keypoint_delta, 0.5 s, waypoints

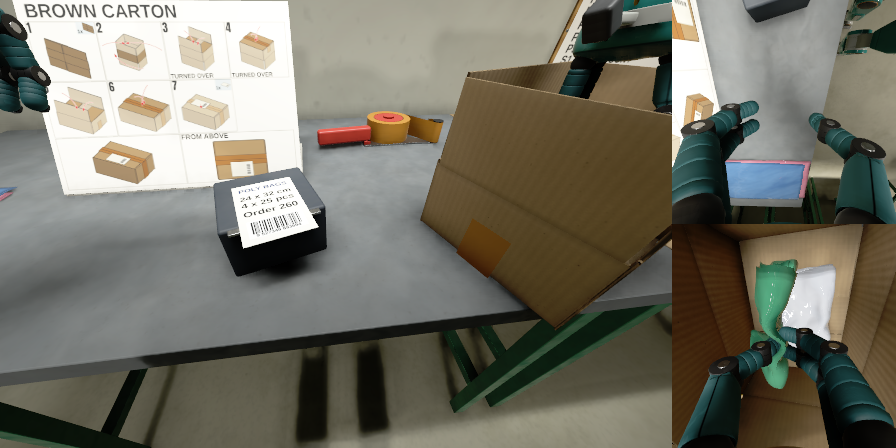R 289 111 259, 9 98 -18, -45 20 87, 0, tips 0 -10 144, 12 3 146, -12 3 146. L -278 46 197, 0 100 0, 12 0 -99, 55, tips 0 37 145, 12 -36 147, -12 -36 147. Base. Head -7 40. Camera 237, 0 65 76, 100 0 0

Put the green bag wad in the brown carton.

R496536509492505514492502514t500523487i500481489m500481489 L500500500500500496499500504t500500500i500500500m500500500 B500500500 E501500
